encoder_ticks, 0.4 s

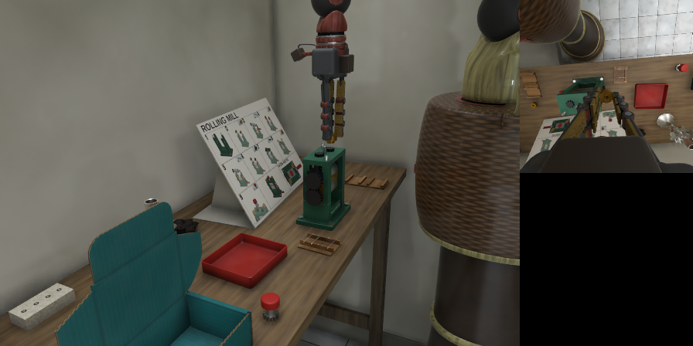R joints -39 24 -7 139 2 24 -143, 348 259 262, -1 1 -100, 1 100 1, 26. Torso joints 383. Camera -4 1128 490, 50 -80 -33, -85 -52 -5
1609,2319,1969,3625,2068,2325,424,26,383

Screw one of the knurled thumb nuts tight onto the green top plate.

1654,2322,1992,3644,2054,2282,220,15,383
